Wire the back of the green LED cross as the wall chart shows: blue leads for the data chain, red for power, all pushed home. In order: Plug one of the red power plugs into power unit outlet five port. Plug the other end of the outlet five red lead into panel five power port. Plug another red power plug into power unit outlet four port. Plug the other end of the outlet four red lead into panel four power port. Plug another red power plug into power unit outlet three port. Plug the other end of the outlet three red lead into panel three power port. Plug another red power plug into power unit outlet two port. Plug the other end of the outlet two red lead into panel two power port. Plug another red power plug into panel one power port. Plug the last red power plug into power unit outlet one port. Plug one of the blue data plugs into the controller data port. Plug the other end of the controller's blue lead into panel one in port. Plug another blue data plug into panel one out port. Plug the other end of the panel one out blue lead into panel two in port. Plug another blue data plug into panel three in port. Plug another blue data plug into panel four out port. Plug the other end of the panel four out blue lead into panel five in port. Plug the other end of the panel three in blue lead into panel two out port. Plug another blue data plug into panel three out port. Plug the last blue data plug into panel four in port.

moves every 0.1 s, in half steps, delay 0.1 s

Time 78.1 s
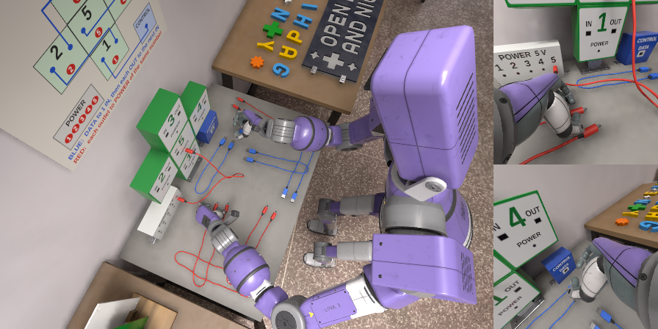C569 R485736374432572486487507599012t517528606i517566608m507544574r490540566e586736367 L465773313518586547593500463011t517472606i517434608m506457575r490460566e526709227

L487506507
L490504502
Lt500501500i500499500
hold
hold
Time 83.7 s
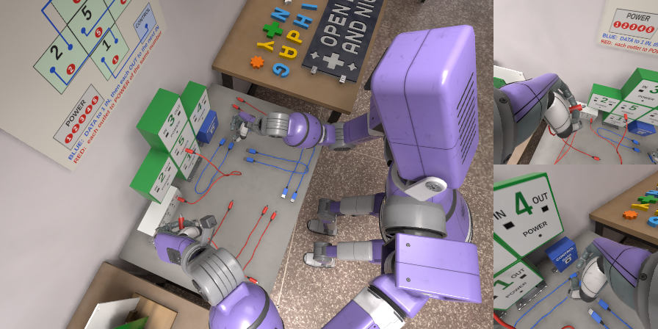C569 R483737370443578474481519596012t517528606i517566608m507544574r490540566e580735367 L460667279502580560598487514002t517466606i519443608m507455564r490458557e522667204

R497500496497498496500 L494422473502488498500
R499500496498498498500 L494424473502488498500e490456512
R500502498498498498500e498498509 L495424475502488498500e494454511
R500500498497498496500e496496509 L495424475502488498500
R498500498497498496500 L495422475504488499500
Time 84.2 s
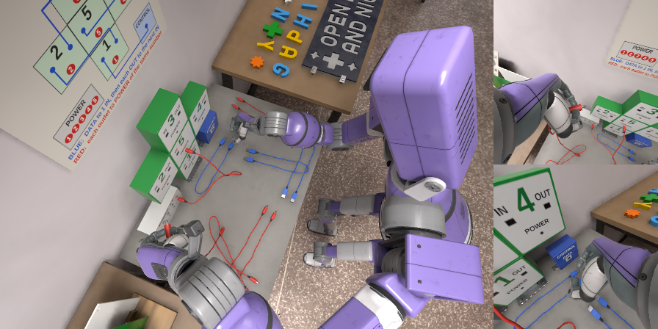C569 R483737369445579471480521596012t517528606i517566608m507544574r490540566e578735367 L458647272498579562596484525002t517466606i519443608m507455564r490458557e520657207

R497502496 L493428475504488499500
R497500496498498498500e495496513 L495432476502488498500
R500500498 L496448482500492498500
R500500500500498498500 L498464488500494500500
L499484494
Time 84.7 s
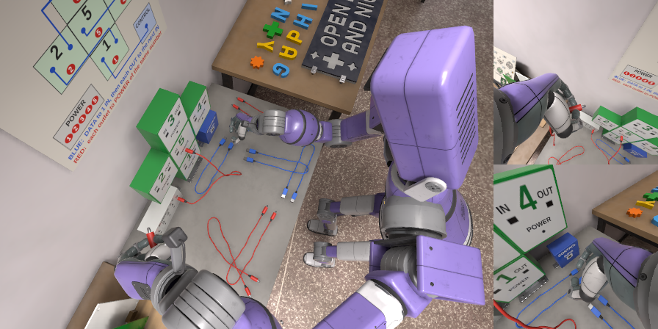C569 R483737368447579469479523595012t517528606i517566608m507544574r490540566e577734369 L457628266493577563592481533002t517466606i519443608m507455564r490458557e518646212

hold
hold
hold
hold
hold
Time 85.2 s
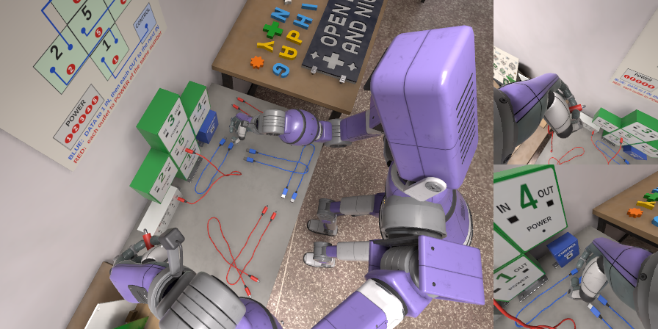C569 R483737368448579469479523595012t517528606i517566608m507544574r490540566e576733369 L456626266492577563592482535002t517466606i519443608m507455564r490458557e518644213

hold
hold
hold
hold
hold
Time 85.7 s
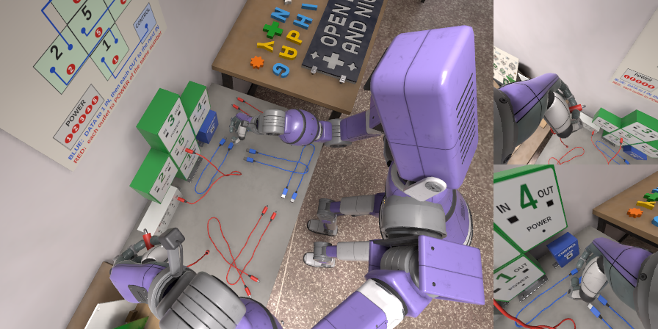C569 R483737368448579469479523595012t517528606i517566608m507544574r490540566e576733369 L456626266492577563592482535002t517466606i519443608m507455564r490458557e518644213

hold
hold
hold
hold
hold
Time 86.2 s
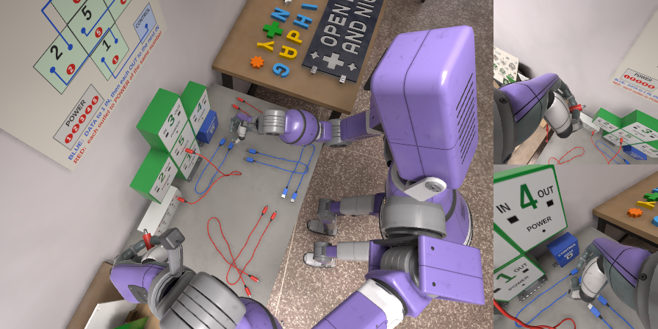C569 R483737368448579469479523595012t517528606i517566608m507544574r490540566e576733369 L456626266492577563592482535002t517466606i519443608m507455564r490458557e518644213

hold
hold
hold
hold
hold
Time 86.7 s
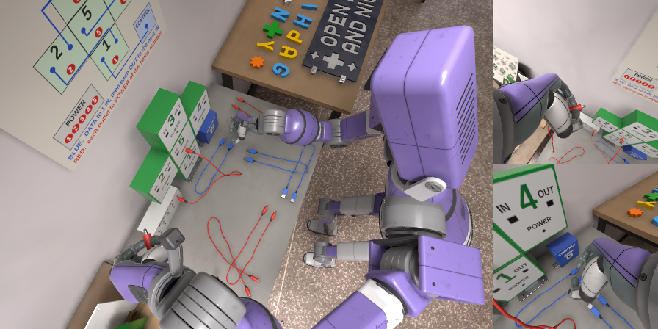C569 R483737368448579469479523595012t517528606i517566608m507544574r490540566e576733369 L456626266492577563592482535002t517466606i519443608m507455564r490458557e518644213

hold
hold
hold
hold
hold
